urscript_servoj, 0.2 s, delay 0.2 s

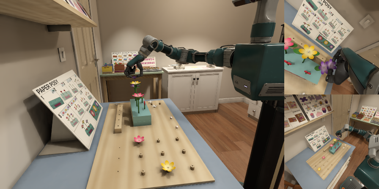R joints 84 54 -67 101 69 -77 33, 602 -194 205, 0 0 -100, 98 20 0, 17, tips 17 24 106, 17 67 107, 6 43 70, -10 40 63, -21 39 57. Torso joints 615. Base. Camera 490 691 404, 7 -94 -32, -100 -7 -3
servoj([1.4703, 0.9436, -1.1755, 1.7555, 1.2122, -1.3521, 0.5834])
rq_move(211)
set_thumb([0.017, 0.024, 0.106])
set_index([0.017, 0.067, 0.107])
set_middle([0.006, 0.043, 0.070])
set_ring([-0.010, 0.040, 0.063])
set_little([-0.021, 0.039, 0.057])
set_torso([0.615])
set_base([0.000, 0.000, 0.0000])

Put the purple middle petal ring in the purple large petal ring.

servoj([1.4678, 0.9404, -1.1794, 1.7609, 1.2020, -1.3556, 0.5940])
rq_move(213)
set_little([-0.021, 0.039, 0.056])
